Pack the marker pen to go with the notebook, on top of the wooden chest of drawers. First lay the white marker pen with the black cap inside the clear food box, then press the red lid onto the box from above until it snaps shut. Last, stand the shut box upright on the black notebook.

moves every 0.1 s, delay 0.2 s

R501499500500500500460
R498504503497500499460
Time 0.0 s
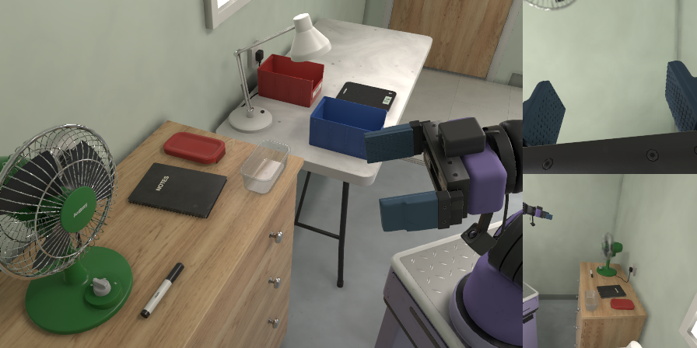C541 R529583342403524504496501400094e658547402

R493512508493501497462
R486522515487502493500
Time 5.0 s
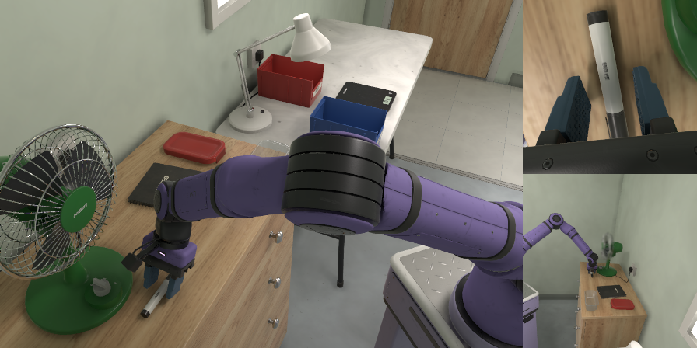C541 R451700392477592469410491542042e522591349

R501499499
hold
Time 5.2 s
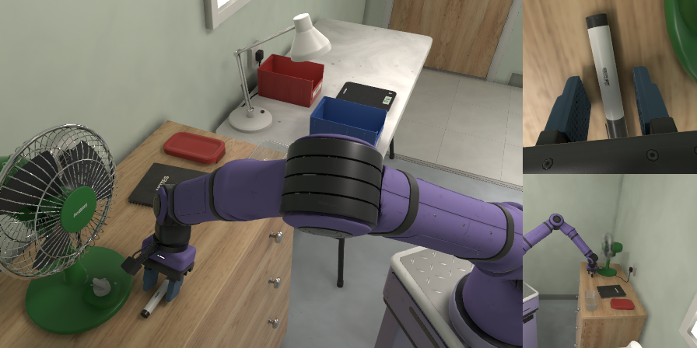C541 R450701391476592469410491542042e521591349

R501499499500500500460
R501499500499500500460
R501499500499500500460
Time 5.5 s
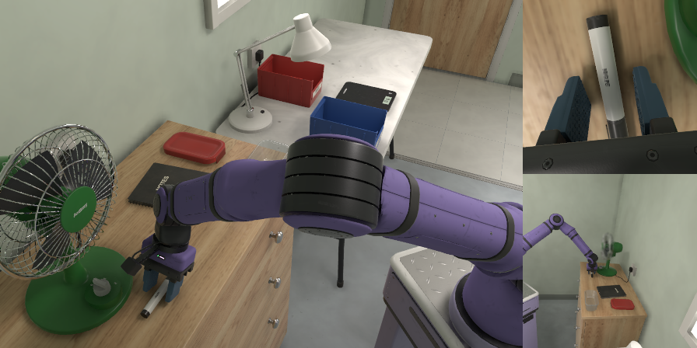C541 R451701391476592469410491542042e521591349

hold
hold
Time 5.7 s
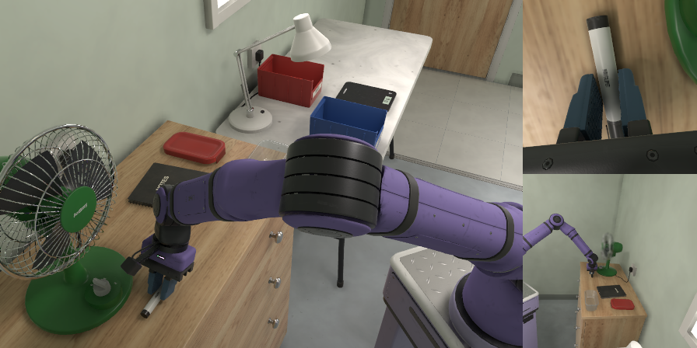C541 R450701391477592468410492542016e521591349

hold
R502492500
R503479499
R506466504502500501500
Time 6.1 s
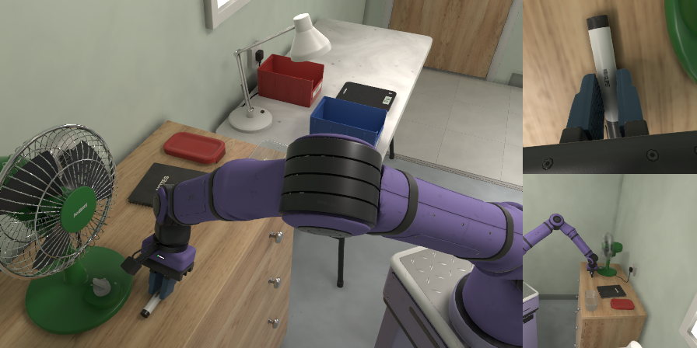C541 R450701391477592468410492542016e521592349

R512456514505500502500e520475494
R519460530509501503500
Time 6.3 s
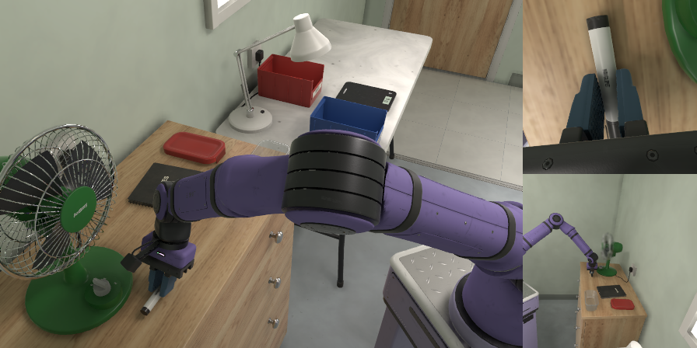C541 R451698391477592468410492542016e523589349

R526474545513503503500
R530486556515504504500
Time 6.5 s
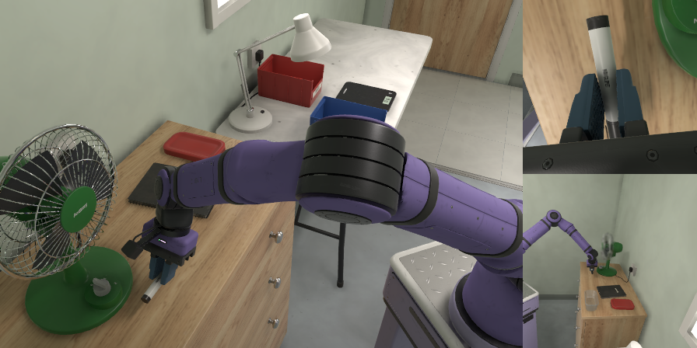C541 R453689394475592471410489542016e527583348

R531491559516503504500
R531493558514502503500
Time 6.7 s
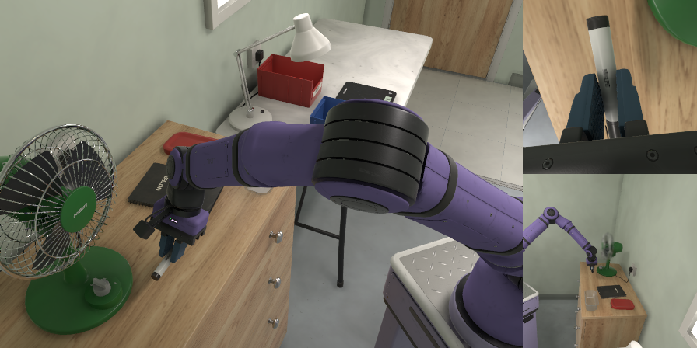C541 R458683403473594480411483543016e531579348

R532494559511502502500
R531495557
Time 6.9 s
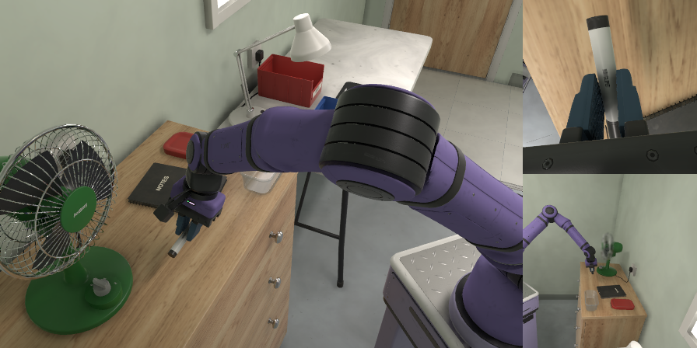C541 R465681416469595492413476542016e533576350

R533496558501501499500
R533498556498500497500
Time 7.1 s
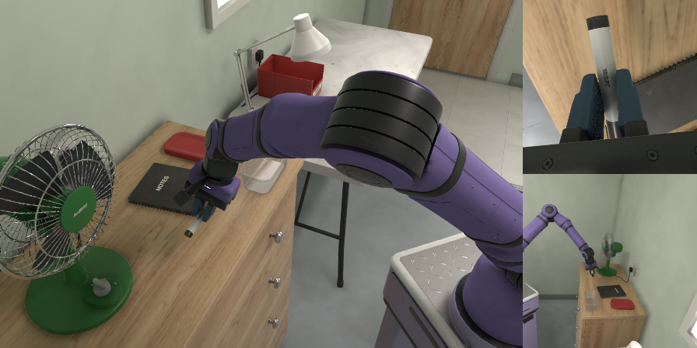C541 R472679428468595500414471541016e533574354

R533499555494499495500e488508543
R533500554491499494500
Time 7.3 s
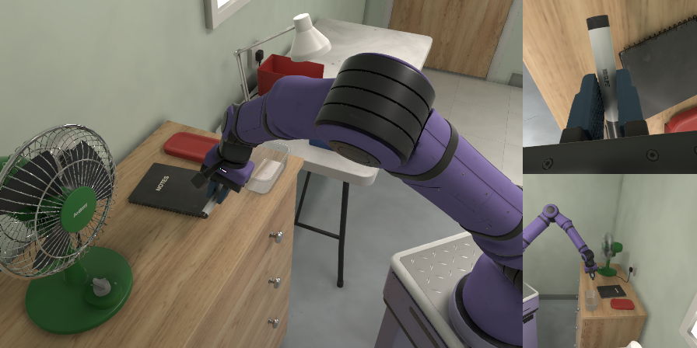C541 R479679441468595501414471541016e533573362

R532500553488499494500
R531500550486498493500
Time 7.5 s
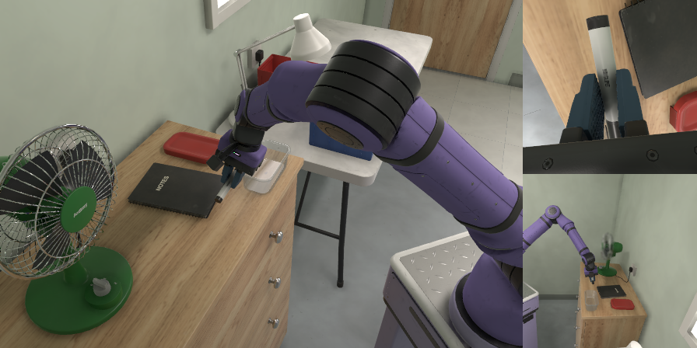C541 R486679453472596497412476542016e530575372

R529500545486498493500
R525500538489499494500
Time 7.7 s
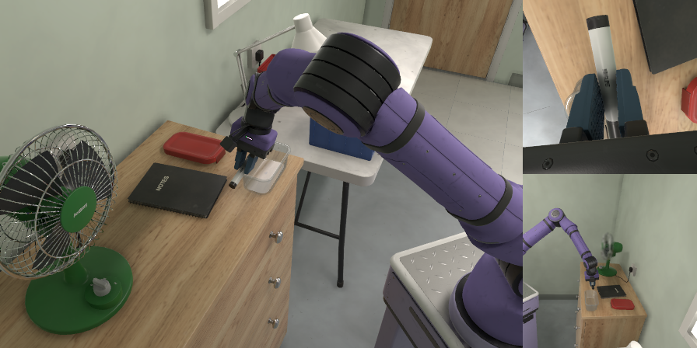C541 R494679465476596488411484543016e528578384

R517499526492499496500
R511499514495499498500
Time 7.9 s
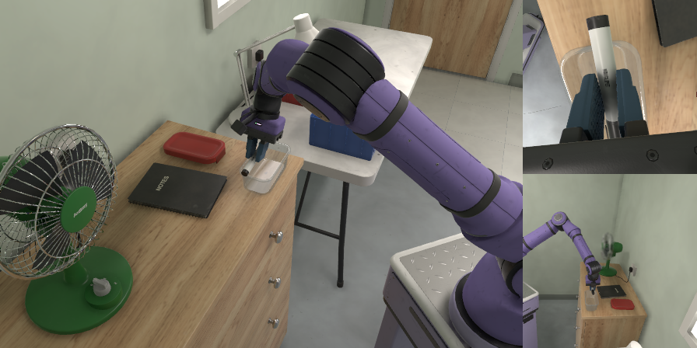C541 R500679475482596477410493543016e527582396

hold
R502499500
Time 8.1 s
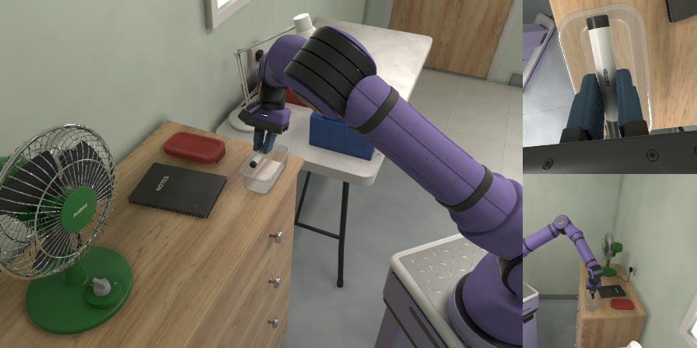C541 R504680481485594471409499542016e527585404

hold
hold
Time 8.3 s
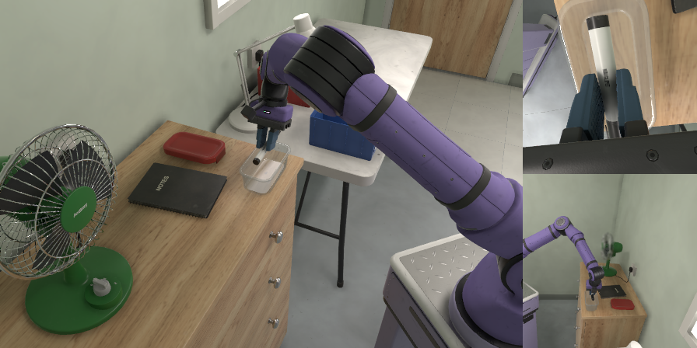C541 R505680482486594469409500542016e527585406

R501508499
R500518499500499500500
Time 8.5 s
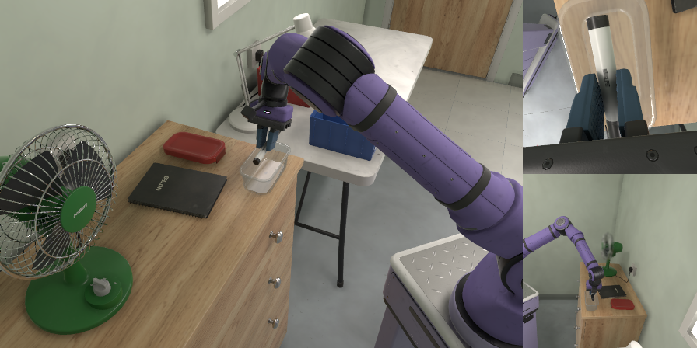C541 R505680482486594469409500542016e527585406

R500527499500498500500
R500530499
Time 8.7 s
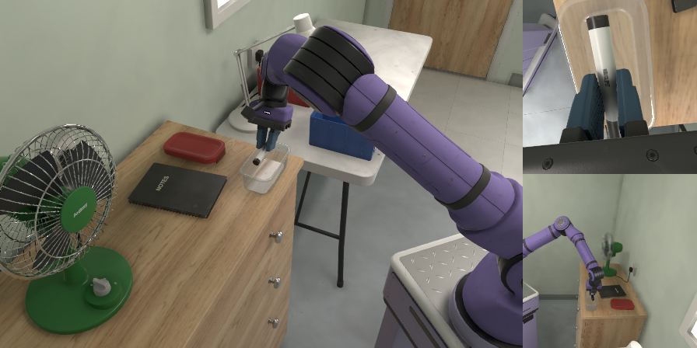C541 R505681482486594469409500542016e526586406

R501527499
R501521499
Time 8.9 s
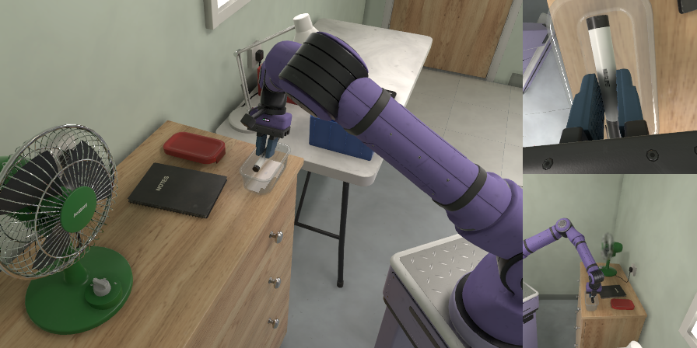C541 R505687482486594469409500541016e525589408

R501516500
R501512499
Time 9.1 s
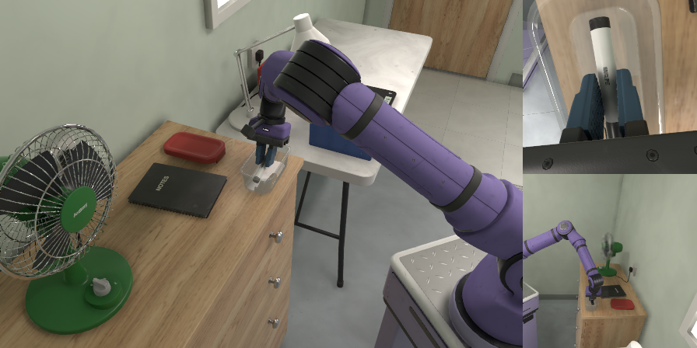C541 R504694482487594469409500540016e523593409

R502507499
hold
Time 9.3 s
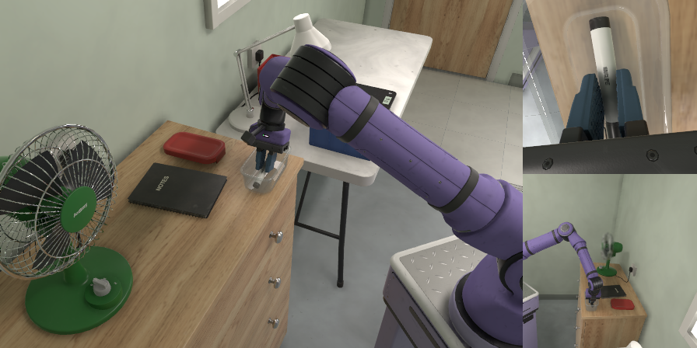C541 R504698482486594469409500540016e522595410

hold
hold
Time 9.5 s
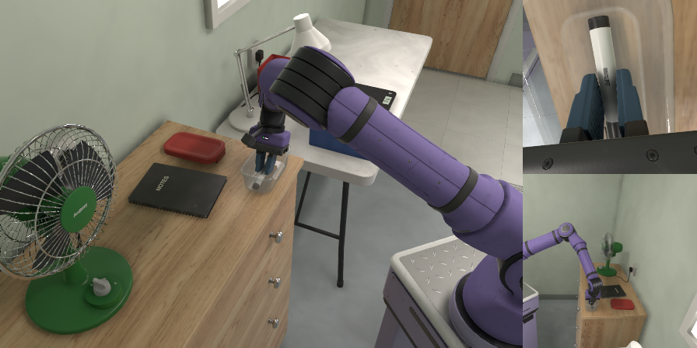C541 R504699482486594468408500540016e522596411

R502501500501499500519
hold
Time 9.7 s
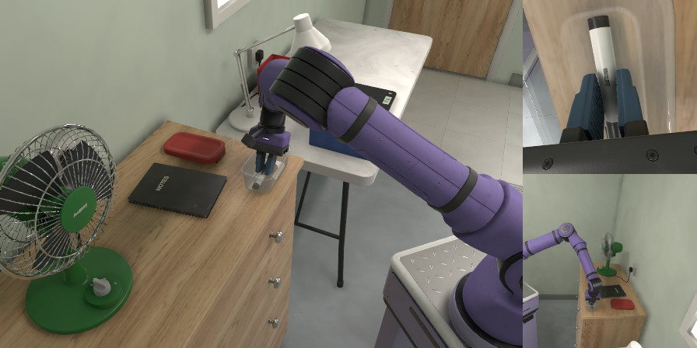C541 R504699482486594468409500541016e522596411

hold
hold
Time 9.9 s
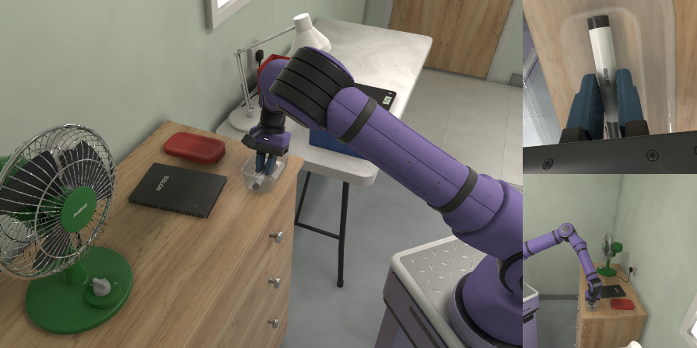C541 R504699482486594469408500540026e522596411

R501496500
R502486501
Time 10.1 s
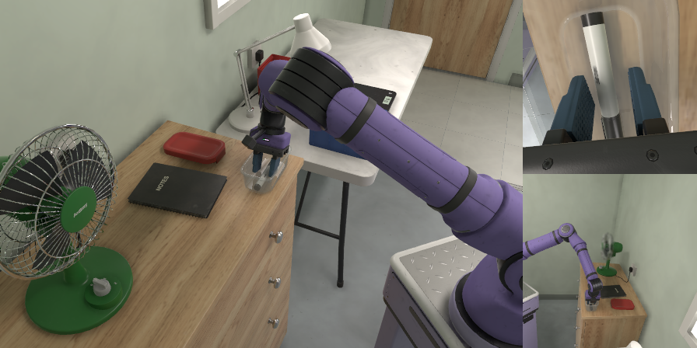C541 R505700482486594469408500540035e521596411

R502474502500501500500
R502459505500502499500
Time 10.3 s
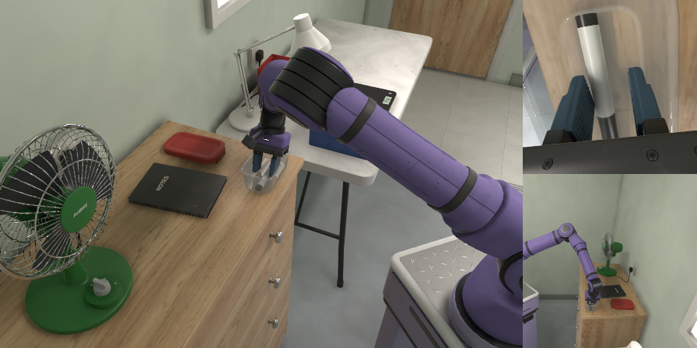C541 R505699482486594469408500540035e521596411

R499451508501505499500e509482492
R489463516503518497500e501495493
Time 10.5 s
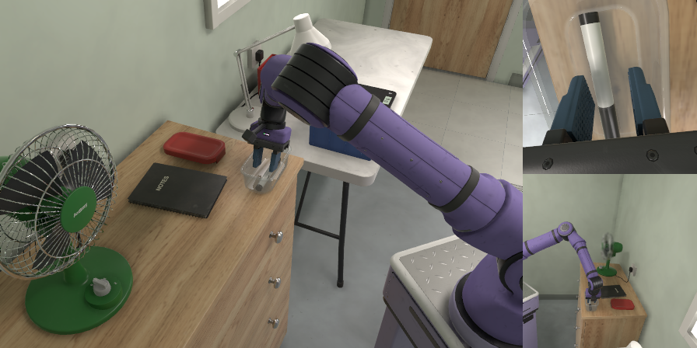C541 R505694483486594469408500540035e523593410

R477481524504532495500e491511496
R470494529504541495500
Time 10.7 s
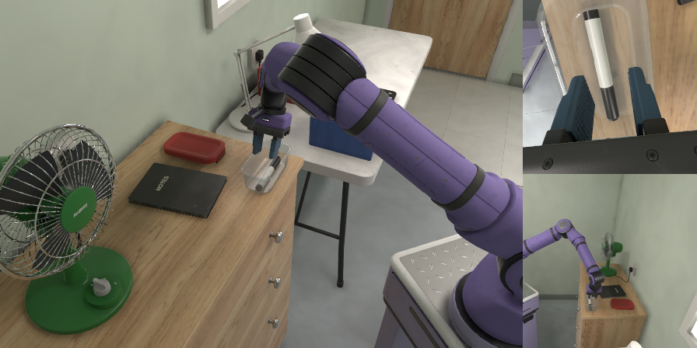C541 R504684485486594470410500543035e525589408

R470498529504543497500
R469499529503544499500
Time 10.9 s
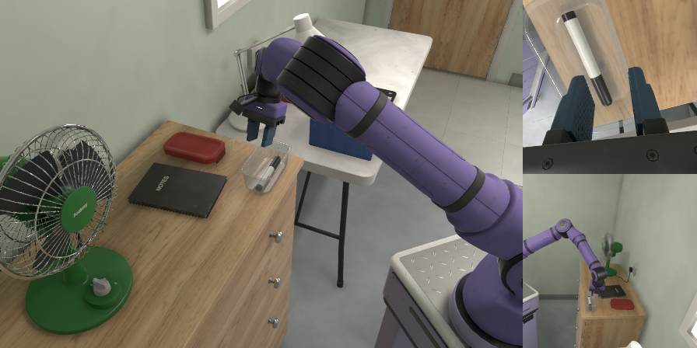C541 R499679490484596477423502563035e523591407

R468499529503544501500
R469500529502543504500
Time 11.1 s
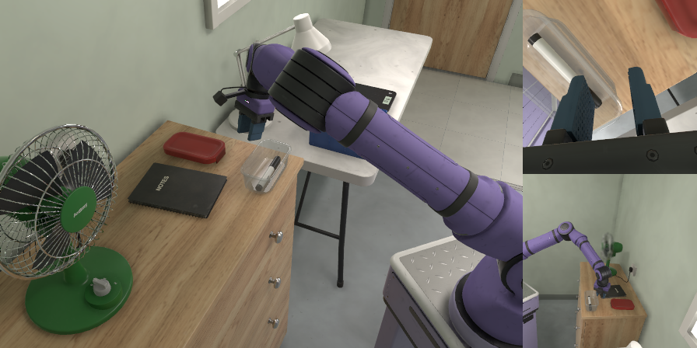C541 R493679497480597486446502584035e520596407

R469500527502542505500
R474499525501537506500
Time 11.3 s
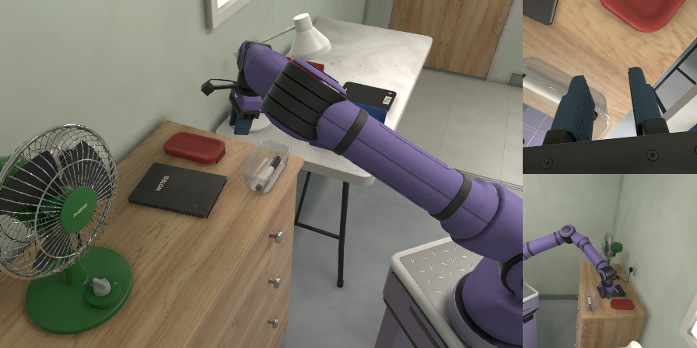C541 R486679503477597495477500597035e518601408

R478499520500530506500
R486499515500522505500
